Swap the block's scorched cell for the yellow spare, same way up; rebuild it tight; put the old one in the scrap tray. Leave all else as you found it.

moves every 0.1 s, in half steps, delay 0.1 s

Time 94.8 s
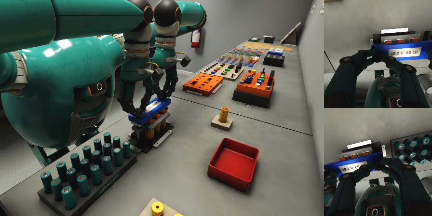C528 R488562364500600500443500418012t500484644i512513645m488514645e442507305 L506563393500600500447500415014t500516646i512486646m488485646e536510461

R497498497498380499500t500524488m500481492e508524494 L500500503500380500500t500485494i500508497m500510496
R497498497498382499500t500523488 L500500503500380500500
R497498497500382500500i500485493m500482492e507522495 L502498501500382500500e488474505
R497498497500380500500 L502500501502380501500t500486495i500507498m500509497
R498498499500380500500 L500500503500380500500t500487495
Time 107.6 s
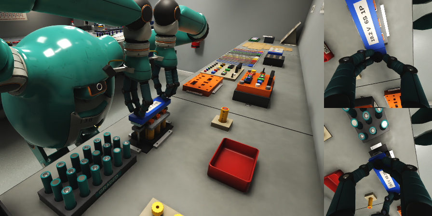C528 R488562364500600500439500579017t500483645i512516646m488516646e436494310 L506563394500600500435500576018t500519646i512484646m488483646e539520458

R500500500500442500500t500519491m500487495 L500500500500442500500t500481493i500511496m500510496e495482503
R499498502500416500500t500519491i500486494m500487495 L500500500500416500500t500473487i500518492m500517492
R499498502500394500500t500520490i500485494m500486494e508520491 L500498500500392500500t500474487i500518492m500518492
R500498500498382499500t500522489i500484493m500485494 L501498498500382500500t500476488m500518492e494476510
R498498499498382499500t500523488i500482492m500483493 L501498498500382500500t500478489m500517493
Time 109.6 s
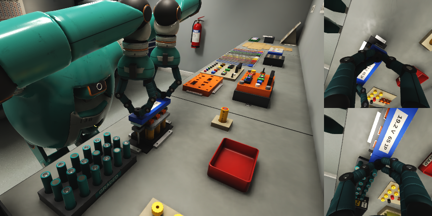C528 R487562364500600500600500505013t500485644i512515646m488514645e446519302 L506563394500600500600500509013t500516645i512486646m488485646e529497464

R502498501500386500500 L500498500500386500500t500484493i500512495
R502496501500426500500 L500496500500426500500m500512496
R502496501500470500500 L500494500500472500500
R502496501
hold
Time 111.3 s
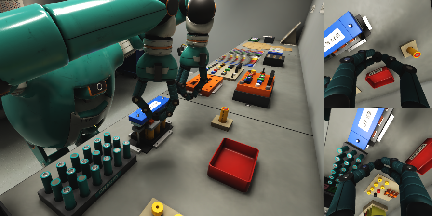C528 R501558350500600501600500500013t500485644i512515646m488514645e446517303 L529561386499600500591500542014t500516645i512486646m488485646e530498461

R536552465500554500500e505520497 L544594485498518499500
R533578468500550500500e505530494 L530604489498512499500
R529598472498544499500 L518598494498508499500
R518604482498530499500 L507572498
R509592489500516500500 L501540498
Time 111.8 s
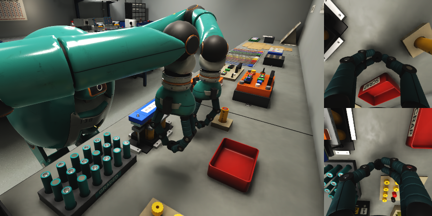C528 R511575341500600500587500451013t500485644i512515646m488514645e448524302 L539586383500600500596500528014t500516645i512485646m488485646e535511455

R503564497500506500500 L500516500
R500536500 L499504502
R499516502
R500504500
hold
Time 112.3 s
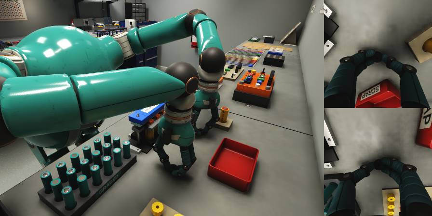C528 R512590340500600500583500444013t500485644i512515646m488514645e448531301 L539591383500600500596500528014t500516645i512485646m488485646e536513455

hold
R500500500500500500500
hold
hold
hold
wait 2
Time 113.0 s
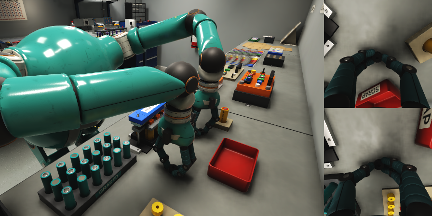C528 R512590340500600500583500444013t500485644i512515646m488514645e448531301 L539591383500600500596500528014t500516645i512485646m488485646e536513455

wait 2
R500502500t500515494i500488495m500489496 Lt500490496i500508497m500508497
R500504500500498500500t500504499i500496499m500497499 Lt500497499i500502499m500502499
Rt500499500i500501500m500501500 Lt500501500i500499500m500499500
R500504500500500500500t500498500i500502500m500502500 Lt500502500i500498500m500498500
Rt500497500i500503500m500503500 Lt500503500i500497500m500497500
Rt500496500i500504500m500505500 Lt500504500i500495500m500496500
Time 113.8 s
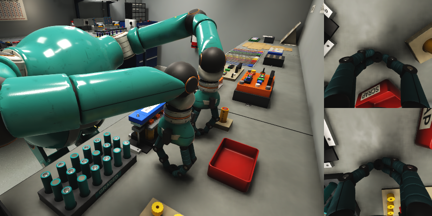C528 R512590340500600500583500445017t500482645i512517646m488516646e448531301 L539591383500600500596500528017t500518645i512484646m488483646e536513455

R500500500t500486500i500515500m500515500 L500498500t500506500i500494500m500494500
R500492500t500479501i500521501m500522501 L500492500m500496500
R500476500t500473501i500527501m500527501 L500476500
R500458503t500476500i500524500m500524500 L500460500500502500500t500501500
R495426515m500516500 L499440507500512500500
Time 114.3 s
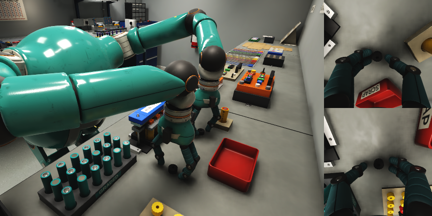C528 R512588340500600500583500445058t500462646i512537647m488537647e448531301 L539589383500600500596500528030t500524645i512478646m488478646e536512455

R491402526500498500500 L498426514500526500500
R488400532500496500500 L494432526500548500500
R486412535 L493452536502568501500
R481432547502498501500 L492462543503582500500
R476454559502496501500e509466521 L491464548501590498500e497494550
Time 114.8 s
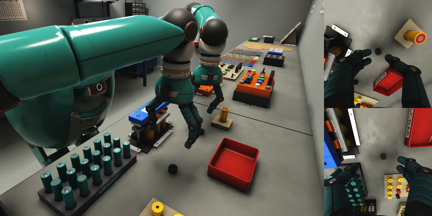C528 R510565347500600500584500446088t500447645i512552646m488552647e449520304 L538572388500600500600500493030t500524645i512477646m488477646e535508463

R468474578500496500500 L490464552500596500500e494492550
R462490594 L490464552502598501500
R460500600500498500500 L491466550503596500500
R463508592 L492468546500588500500
R473528569502498501500 L494476535500568500500
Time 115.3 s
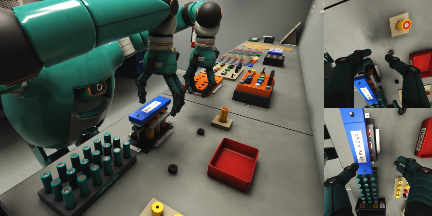C528 R500558368501600499586499448089t500446645i512552646m488552647e453513311 L536563402500600500558500418030t500524645i512477646m488477646e534507476

R482548543 L496484523500546500500
R492564519e510524498 L497494510502522501500
R498566506
R500552500 L501500498
R498534499 L501500498500500500500
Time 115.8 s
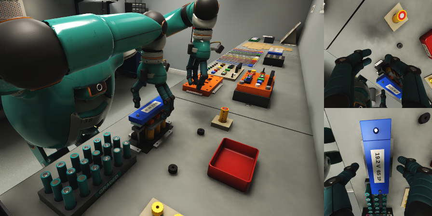C528 R496571379500600500586500449089t500446645i512552646m488552647e458517314 L535559408500600500525500403030t500524645i512477646m488477646e533508482

R500516500 L500500500
hold
hold
hold
R501500498500498500500t500507500i500494500m500496500
hold
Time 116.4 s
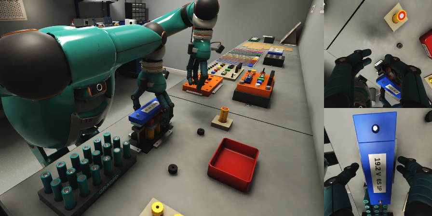C528 R496576379500600500586500449089t500446645i512552646m488552647e459520313 L535559408500600500524500403030t500524645i512477646m488477646e533508481

R501498498500498500500m500496500
Rt500502500i500494500m500496500
Ri500494500m500495500
hold
Rt500502500i500499500m500495500
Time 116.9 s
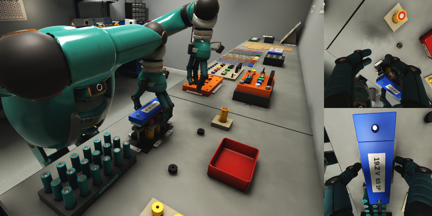C528 R496576379500600500587500450076t500453645i512545646m488547647e459520313 L535559408500600500525500403030t500524645i512477646m488477646e533508481

Rt500503500m500495500
Rt500499500
Rt500507500i500493500m500495500
Rt500516499i500486499m500488499
Rt500524497i500481498m500483498
Rm500483498
R500496500t500524496i500480497m500481497
R500490500
R500476500
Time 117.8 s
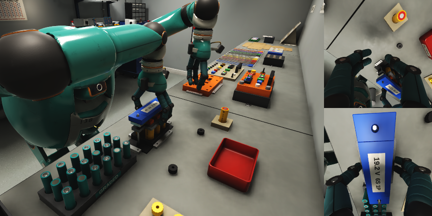C528 R496575379500600500587500450070t500455645i512543646m488542647e459520313 L535559408500600500525500403030t500524645i512477646m488477646e533508481

R500460500
R500450500
R500448500
R500454500
R500464500
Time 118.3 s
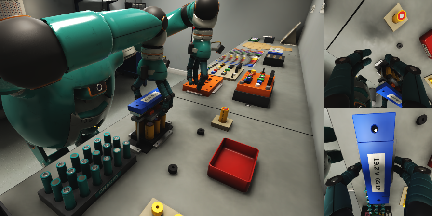C528 R496566379500600500587500450070t500455645i512542646m488542647e458515314 L535559408500600500525500403030t500524645i512477646m488477646e533508481

R500480500
hold
hold
hold
R500490497
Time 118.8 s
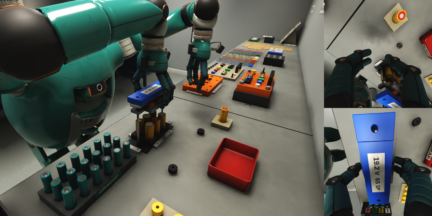C528 R496561379500600500587500450070t500455645i512542646m488542647e457513315 L535559408500600500525500403030t500524645i512477646m488477646e533508481

R495484493 L498500499
R488484480e480488486 L490500497
R479488463e468492473 L478500489e498488490
R469490447e456496460 L459502478
R461494438 L441504468
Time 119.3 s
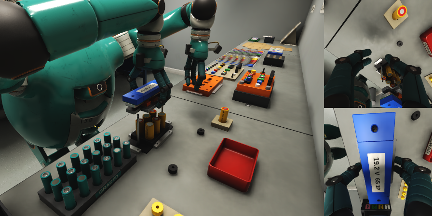C528 R493558373500600500587500450070t500455645i512542646m488542647e453512312 L532559406500600500525500403030t500524645i512477646m488477646e533507480

R458496432 L429506463
R458492430 L423504461
R458492430 L420504461500500500500
R459494434 L420504461
R463494439e434502470 L425506462e488478443
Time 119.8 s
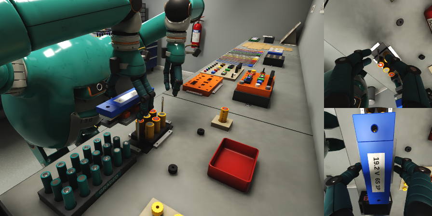C528 R482557354500600500587500450070t500455645i512542646m488542647e437514298 L512560396500600500525500403030t500524645i512477646m488477646e533503468

R467494446 L434504467
R476494461 L451502477
R485496477 L472502487
R495498490 L490502494
hold
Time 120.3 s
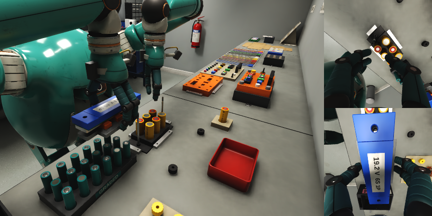C528 R475556343500600501587500450070t500455645i512542646m488542647e423515292 L498561389500600500524500403030t500524645i512477646m488477646e530499456

hold
hold
hold
L499510502
L499524502
L500546500
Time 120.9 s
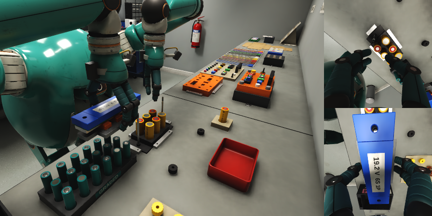C528 R475556343500600500587500450070t500455645i512542646m488542647e422515292 L498562389500600500525500403030t500524645i512477646m488477646e530500456

L500558500
L500554500
L500542500
L499530502
L499520502e500502497
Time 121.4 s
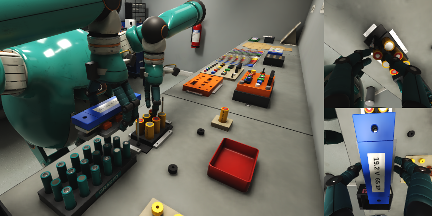C528 R475556343500600500587500450070t500455645i512542646m488542647e422515292 L498575389500600500525500403030t500524645i512477646m488477646e533505453

L500512500
R500496500
hold
hold
hold
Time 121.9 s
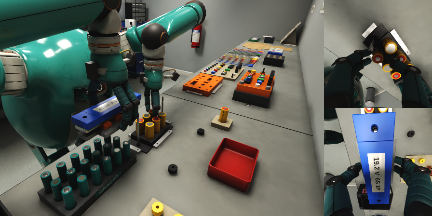C528 R475556343500600500587500450070t500455645i512542646m488542647e423515292 L498578389500600500524500403030t500524645i512477646m488477646e533506453

Lt500495500i500504500m500504500
hold
Lt500495500i500504500m500504500
Lt500495500i500504500m500504500
Lt500499500i500504500m500504500
Li500504500m500499500
Li500504500m500499500
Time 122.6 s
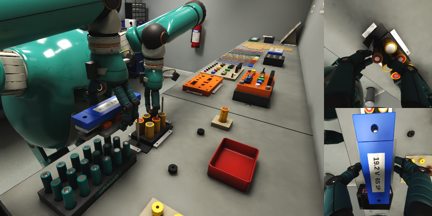C528 R475556343500600500587500450070t500455645i512542646m488542647e423515292 L498578389500600500525500403020t500519646i512482646m488482647e533506453

Lt500493498i500502499m500503499
Lt500488496i500504498m500507498
Lt500490497m500506498
Li500506498m500507498
Lt500492497i500507498
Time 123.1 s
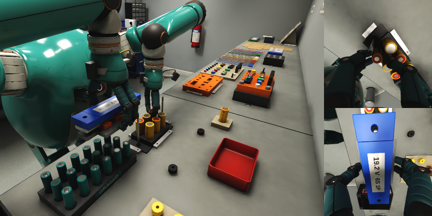C528 R475556343500600500587500450070t500455645i512542646m488542647e423515292 L498578389500600500525500403018t500517645i512483646m488482646e533506453

L500498500
L500486500t500491497
L500470500
L500448500
L500432500m500508498
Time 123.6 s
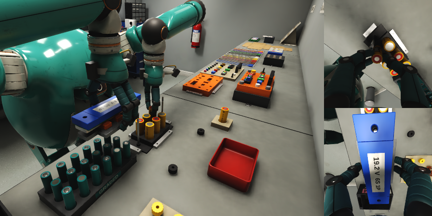C528 R475556343500600500587500450070t500455645i512542646m488542647e423515292 L498573389500600500525500403018t500517645i512483646m488482646e532504454

L500422497t500489496i500508497m500509497
L506426492t500488496i500509497m500510497
L527452471t500488495e489484488
L551482446t500488495i500510496m500511496
L571498426
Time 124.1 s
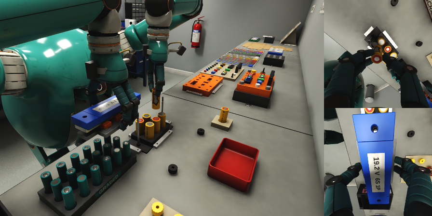C528 R475556343500600500587500450070t500455645i512542646m488542647e423515292 L502557384500600500524500403017t500517645i512484646m488482646e529498455

L580504419
L571514429
L555528445
L534550463
L518570479e507528482
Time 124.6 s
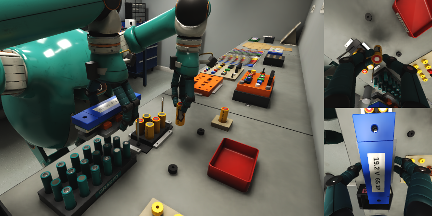C528 R475556343500600500587500450070t500455645i512542646m488542647e423515292 L520561366499600500524501403017t500517645i512484646m488482646e529505441

L509578492
L503574500
L499552502
L499526502
L498510499
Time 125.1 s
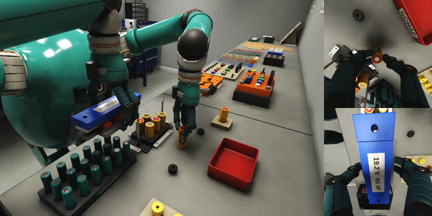C528 R475556343500600500587500450070t500455645i512542646m488542647e423515292 L522579365500600500525500403017t500517645i512484646m488482646e532513438

L500502500
hold
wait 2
Lt500494498i500504499m500505499
L500502500t500499500i500501500m500501500
Lt500501500i500498500m500498500
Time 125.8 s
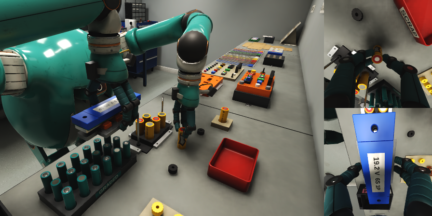C528 R475556343500600500587500450070t500455645i512542646m488542647e423515292 L521579365500600500525500403018t500518645i512484646m488482646e532513438

Lt500502500i500497500m500497500
Lt500503500i500496500m500496500
Lt500508500i500492500m500493500
L500496500m500495500
L500492500
